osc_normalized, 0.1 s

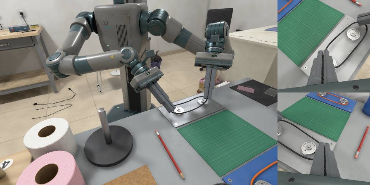R 506 407 41, 33 74 -59, 92 -40 0, 1. L 408 530 55, 61 1 -79, 2 -100 0, 2. Camera 954 469 391, -78 -33 -53, -35 93 -5

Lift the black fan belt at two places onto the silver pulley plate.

[-0.001, -0.001, -0.017, 0.003, 0.007, 0.001, 1.00, 0.000, 0.003, -0.009, 0.000, 0.000, 0.000, 1.00]
